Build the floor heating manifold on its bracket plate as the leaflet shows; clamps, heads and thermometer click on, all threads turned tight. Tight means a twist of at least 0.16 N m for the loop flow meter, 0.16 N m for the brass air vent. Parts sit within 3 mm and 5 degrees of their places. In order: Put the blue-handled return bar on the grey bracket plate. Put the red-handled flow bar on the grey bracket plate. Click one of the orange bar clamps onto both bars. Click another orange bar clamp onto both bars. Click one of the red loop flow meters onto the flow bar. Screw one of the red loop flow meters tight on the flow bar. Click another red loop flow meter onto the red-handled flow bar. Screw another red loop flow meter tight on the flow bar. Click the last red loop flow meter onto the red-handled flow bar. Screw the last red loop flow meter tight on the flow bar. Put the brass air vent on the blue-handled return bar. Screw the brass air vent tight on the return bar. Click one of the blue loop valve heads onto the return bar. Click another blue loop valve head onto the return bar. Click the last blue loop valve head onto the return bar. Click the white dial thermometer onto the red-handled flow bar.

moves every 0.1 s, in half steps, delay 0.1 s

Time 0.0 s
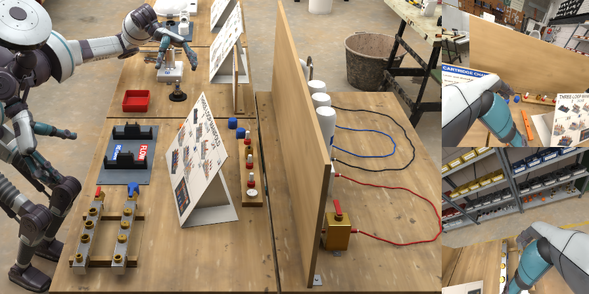C535 R388720556574565517484542411119t521486652i530630654m506630655e244697541 L452732729510567427402493481119t521513652i530370654m506370654e379762848

hold
R504502500508502497500t500503501i500497501m500496500 L505494497504504495500t500497501i500503501m500504500
R512508497520504494500t500507501i500493501m500493500 L513486490511512488500t500493501i500507501m500507500
R518510496530504491500t500510501i500490501m500490500 L520478487518516484500t500490501i500510501m500510500
R520510494533506489500t500511500i500490500m500490500 L523476488522516482500t500489500i500510500m500510500
R518510496533506489500t500510500i500491500m500489500 L524474492521514480500t500490500i500509500m500511500e513446501
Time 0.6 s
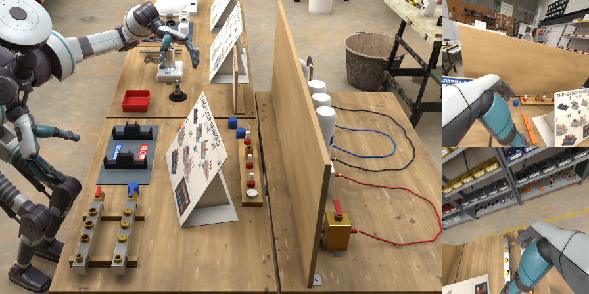C535 R391721555578558525484556419105t522495653i530620655m506621654e245701539 L456730728509574433401503489105t522505653i530380655m506379654e380753850

R520508494533506489500t500510500i500490500m500489500 L527472497522514479500t500490500i500510500m500511500e535496481
R520506494535506488500t500510500i500490500m500489500 L529474498522514479500t500490500i500510500m500511500e550526464
R524506492539508487500t500511500i500490500m500489500 L536474497525512475500t500489500i500510500m500511500e551522461
R527508490547510485500t500511500i500490500m500489500 L540468496532512468500t500489500i500510500m500511500
R530506488553510483500t500511500i500489500m500489500 L543462494538514462500t500490500i500511500m500511500
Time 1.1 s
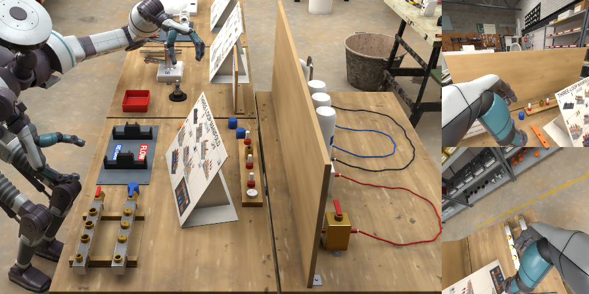C535 R397722554585538535487582444072t521512653i530604655m506604655e246711537 L464723728518584449403524505072t522488653i530396655m506396654e389750845

R529504486555512482500t500508500i500496500m500495500 L540466482538514462500t500492500i500504500m500505500
R531504485555512482500t500502500i500496500m500496500 L538472474538516462500t500498500i500504500m500504500
R535506485555510482500t500502500i500497500 L535484469539522468500t500498500i500503500
R539508483556510484500t500503500i500495500m500498500 L530494469539528476500t500497500i500504500
R544512480556510484500t500499500i500499500 L530502472539532483500t500501500i500501500
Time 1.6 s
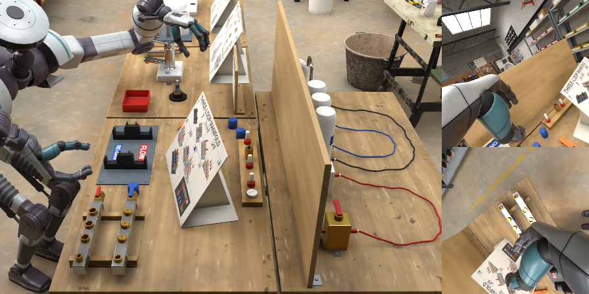C535 R403720553593504538499600492054t522520653i530595655m506595655e248724534 L471714726541588476418547533054t522480653i530405655m506405654e401751834

R513514499481496507500t500501500i500499500m500499500 L517518501487490510500t500499500i500501500m500501500 B500500500
R502514503t500510499i500494499m500497499 Lt500490499i500506499m500504499
Rt501519497i500489498m500494499 Lt501481497i500512498m500506499
Rt502522495i500487497m500493498 Lt501478495i500513497m500507498
Rt501515497i500492498
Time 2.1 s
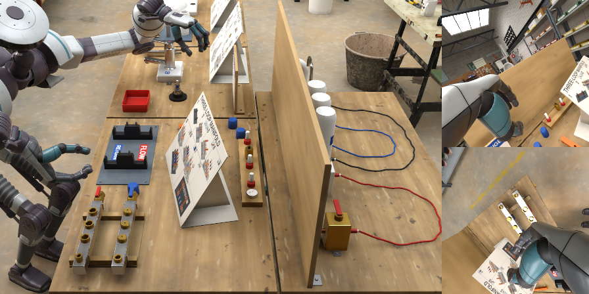C535 R403721552592506538498599489033t522534652i530585654m506590654e248725534 L472714727540588476417546531033t522466652i530415654m506410654e401750834

Rt499485502i500510501m500505501 L517512497t499515502i500489501m500495501
Rt498479504i500514502m500507502 Lt499521504m500493502
Li500489502
Ri500504501
Lm500499500 B500499500
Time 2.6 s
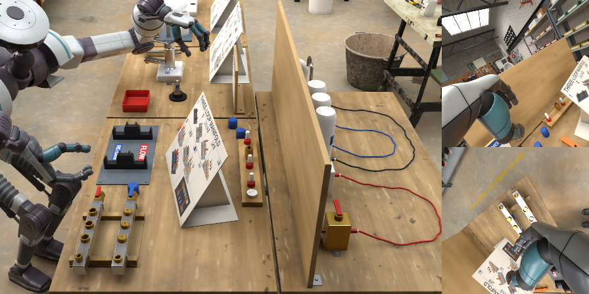C535 R404721552592506538498599489050t521523653i530594654m506594654e248724534 L472714727540588476417546531050t521477653i530406654m506406654e401750835

B501497502
B503493506
R513508499501500502500 B504488511
B505483515
B507479519
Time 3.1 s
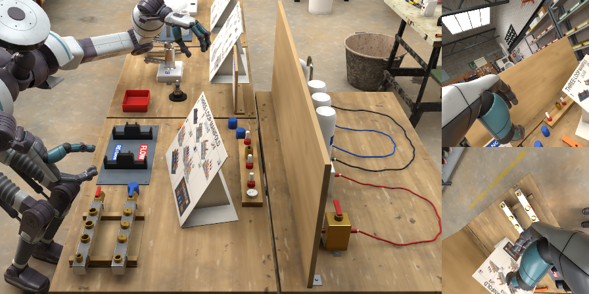C535 R408721552591507540497599488052t521522653i530594655m506594654e251724531 L473715728540589476416546529052t521478653i530406655m506406654e399750834

B508475523
B509472527
L500500500 B510469530
B511467531
B512465533
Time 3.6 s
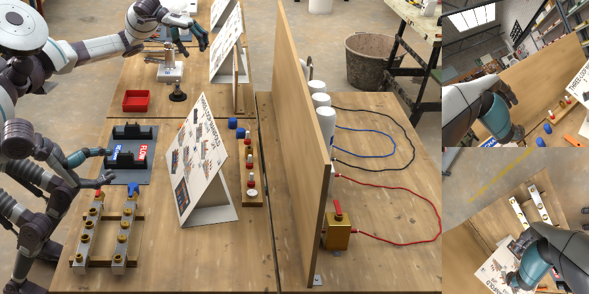C535 R422722548587507548498599488052t521522653i530594655m506594654e266724515 L470716729542589480413545521052t521478653i530406655m506406654e388751829

B513463534
B513462534
B513462534
B513463533
B513464532
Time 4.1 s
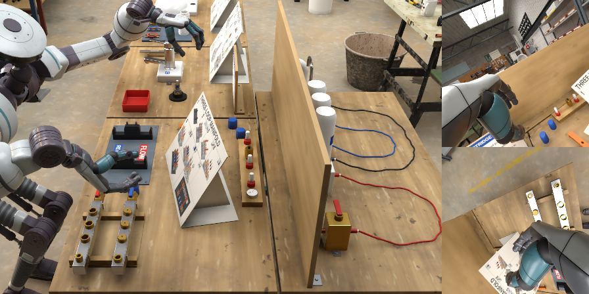C535 R441722547581507559500599488052t521522653i530594655m506594654e290724494 L466716732544589485411545510052t521478653i530406655m506406654e372751821

B512466531
B511468529
B510471527
B509474523
B508478520
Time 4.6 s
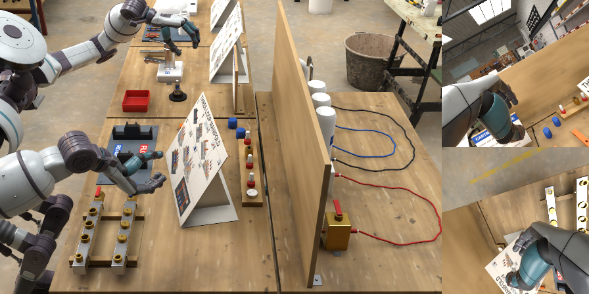C535 R458722547574507567501599489052t521522653i530594655m506594654e314724478 L462716734545589490411545501052t521478653i530406655m506406654e359751812

B506482516
B504486513
B503491508
R498498501 B502496504
hold
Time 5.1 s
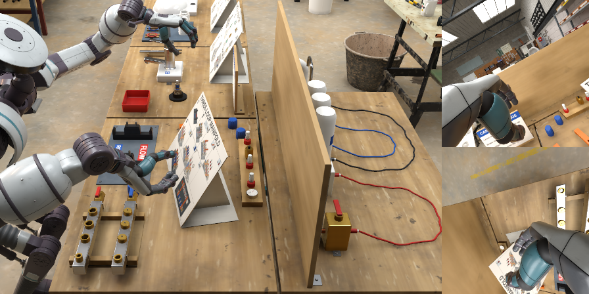C535 R465722547570507571502599489052t521522653i530594655m506594654e326724471 L461715735546589492411545496052t521478653i530406655m506406654e353751807

hold
hold
hold
hold
hold
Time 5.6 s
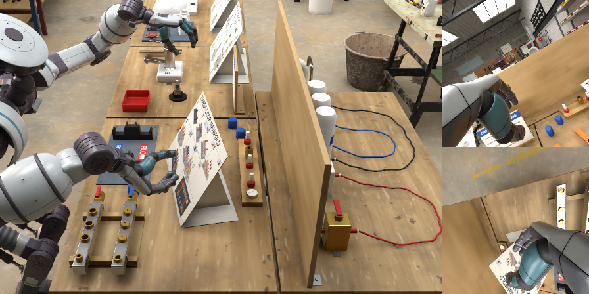C535 R465722548570507571502599489052t521522653i530594655m506594654e327724471 L461716735546589492411545496052t521478653i530406655m506406654e353751807

hold
R501498506513502501500 L505498508506512501500
R505498511527502502500 L512496516514524503500
R508496514534502502500 L513496513522526505500
R510494515539504502500 L510498505531526504500
R512492516547504504500 L510496496533526500500
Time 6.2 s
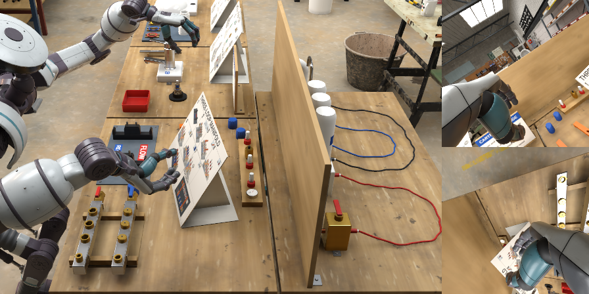C535 R466721550571497570500600504052t521522653i530594655m506594655e327729471 L462715737543590495410543512052t521478653i530406655m506406654e353750807

R513490518554504507500 L507490493533524496500
R515484517556504507500 L506486491531522493500
R517482515558506506500 L505486492526520493500
R519482512559506508500 L502490496514512496500
R521482511557504509500
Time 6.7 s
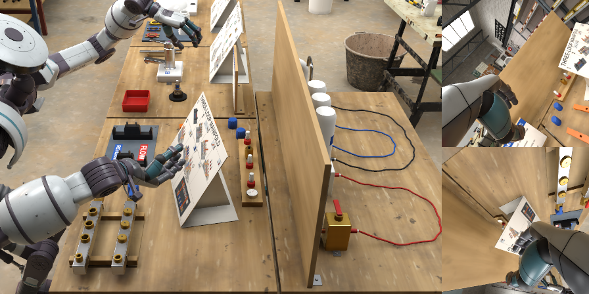C535 R470716554576470558496586550052t521522653i530594655m506594655e327737471 L465713737546588512418537543052t521478653i530406655m506406654e359748805

R522480510557504509500e521558508
R523480507557504512500e529582513
R525482506558502513500e531588516
R526480505558502513500
R528480506556502514500
